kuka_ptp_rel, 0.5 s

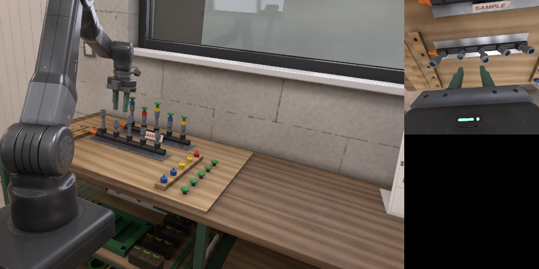R joints -26 38 73 2 72 25, 562 181 182, -8 0 -100, -1 -100 0, 39. Torso joints 478. Base. Camera -348 -562 508, 87 36 -34, 41 -91 10

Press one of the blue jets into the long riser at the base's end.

PTP_REL {A1 9.11, A2 -6.79, A3 13.43, A4 -1.40, A5 -7.65, A6 -8.74}
